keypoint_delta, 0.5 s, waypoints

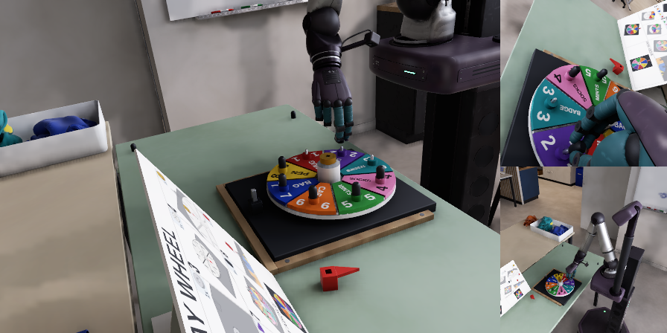R 150 347 801, 0 100 0, -1 0 -100, 7, tips 15 36 124, 24 56 125, 7 58 125, -10 42 56, -22 42 51. Base. Camera 448, -6 45 89, 99 12 0

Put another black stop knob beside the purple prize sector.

R502519499499500494499500507t501511497i499495498m500494498r500500500l501499500 B500500500
